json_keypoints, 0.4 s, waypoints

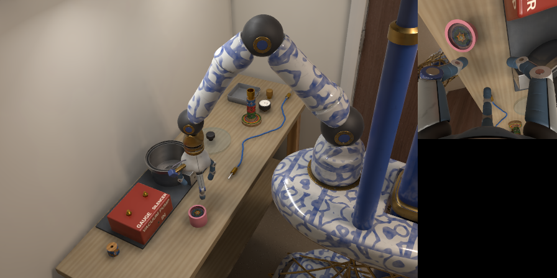R 434 168 84, 0 1 -100, 69 -72 0, 79, tips 0 -48 147, 41 24 147, -41 24 147. Base. Camera -144 919 1066, 44 -63 -64, -86 -51 -9
{"arm": {"points": [434.0, 166.6, 204.0, 400.0, 203.6, 84.2, 468.9, 132.1, 83.8], "thumb": [0.0, -47.8, 146.9], "index": [41.3, 23.7, 146.6], "middle": [-41.3, 23.7, 146.6]}, "base": [0.0, 0.0, 0.000]}

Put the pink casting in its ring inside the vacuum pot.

{"arm": {"points": [409.8, 214.8, 205.8, 364.9, 237.4, 85.9, 455.3, 194.6, 85.7], "thumb": [0.0, -48.0, 146.9], "index": [41.9, 23.9, 146.7], "middle": [-41.9, 23.9, 146.7]}, "base": [0.0, 0.1, 0.000]}
